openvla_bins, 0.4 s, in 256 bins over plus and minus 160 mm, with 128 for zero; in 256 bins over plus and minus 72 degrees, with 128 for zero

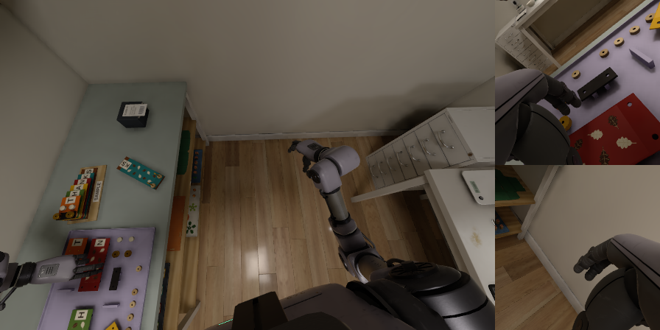R 213 -23 693, 0 36 93, -44 -84 33, 88, tips 15 -4 125, 25 98 125, 5 99 125, -11 40 66, -27 37 59. L -613 392 624, 2 36 93, -100 5 0, 90, tips 15 5 125, 25 -99 125, 5 -99 125, -11 -40 66, -27 -38 59. Base. Head -17 69. Camera 784, 0 -36 -93

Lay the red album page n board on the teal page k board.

128 128 128 128 128 128 233 128 128 128 128 128 128 128 128 128 128 128 128 128 128 128 127 129 128 128 128 128 238 128 128 128 128 128 128 128 128 128 128 128 128 128 128 128 128 128 128 128 128
